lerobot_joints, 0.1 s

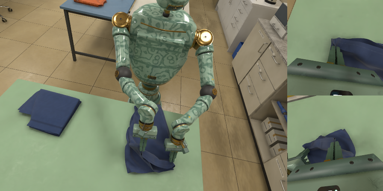R joints 59 -11 -38 52 38 -93 61, 643 15 943, 46 6 -89, 8 -100 -3, 2. L joints 56 21 -60 65 57 -81 74, 627 187 849, 42 5 -91, 17 -99 2, 3. Torso joints 374. Base. Camera 1041 -38 1756, -68 1 -74, -14 98 14
{"right_j1.pos": 58.9, "right_j2.pos": -11.3, "right_j3.pos": -37.5, "right_j4.pos": 52.4, "right_j5.pos": 38.3, "right_j6.pos": -92.7, "right_j7.pos": 60.6, "right_grip.pos": 2, "left_j1.pos": 56.4, "left_j2.pos": 20.6, "left_j3.pos": -60.3, "left_j4.pos": 65.4, "left_j5.pos": 56.9, "left_j6.pos": -81.2, "left_j7.pos": 73.9, "left_grip.pos": 2, "t1.pos": 374.5, "forward.pos": 0.0, "left.pos": 0.0, "turn_left.pos": 0.0}

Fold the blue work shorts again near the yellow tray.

{"right_j1.pos": 57.3, "right_j2.pos": -8.6, "right_j3.pos": -37.8, "right_j4.pos": 54.4, "right_j5.pos": 39.2, "right_j6.pos": -87.6, "right_j7.pos": 55.5, "right_grip.pos": 1, "left_j1.pos": 55.9, "left_j2.pos": 21.6, "left_j3.pos": -59.7, "left_j4.pos": 66.5, "left_j5.pos": 57.7, "left_j6.pos": -80.0, "left_j7.pos": 72.8, "left_grip.pos": 0, "t1.pos": 374.5, "forward.pos": 0.0, "left.pos": 0.0, "turn_left.pos": 0.0}
